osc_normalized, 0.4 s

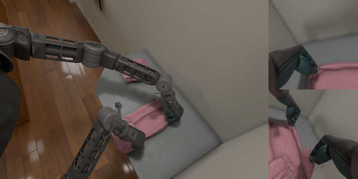R 499 -25 94, -2 -5 -100, 92 -39 0, 0, tips 14 40 125, 20 52 126, 5 49 127, -13 46 122. L 688 83 45, -15 -18 -97, -78 63 0, 0, tips 15 -38 125, 21 -51 126, 6 -49 125, -12 -47 121. Base. Camera 464 -200 816, 6 53 -85, 100 -7 2

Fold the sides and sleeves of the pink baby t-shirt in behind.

[-0.110, 0.220, -0.044, -0.077, 0.034, 0.095, 1.00, 0.000, 0.000, 0.000, 0.000, 0.000, 0.000, 0.000, 0.000, 0.000, 0.000, 0.000, 0.000, -0.035, 0.083, -0.005, -0.097, 0.065, 0.038, 1.00, 0.000, 0.000, 0.000, 0.000, 0.000, 0.000, 0.000, 0.000, 0.000, 0.000, 0.000, 0.000, 0.000, 0.000, 0.000]
